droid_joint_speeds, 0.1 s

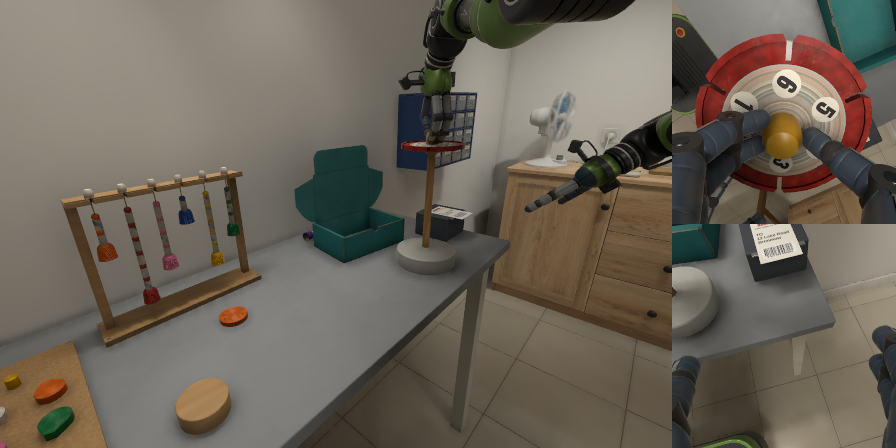R joints 73 -15 97 53 -103 13, 329 -440 168, 70 -13 -70, -19 -98 0, 126, tips 0 -75 146, 12 74 147, -12 74 147. L joints -47 38 64 -6 -63 -170, 549 -268 329, -1 0 -100, 79 -62 0, 25, tips 0 22 144, 12 -19 146, -12 -21 146. Torso joints 824. Base. Camera 171 430 396, 67 -66 -35, -71 -70 -4

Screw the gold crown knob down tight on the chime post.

[-0.01, 0.00, 0.01, 0.00, 0.01, 0.01, 0.00, 0.000, 0.000, 0.000, 0.000, 0.000, 0.000, 0.000, 0.000, 0.000, 0.01, 0.00, 0.00, 0.01, 0.00, -0.01, 0.73, 0.000, 0.018, 0.000, 0.000, -0.018, 0.000, 0.000, 0.000, 0.000, 0.000, 0.000, 0.000, 0.00]
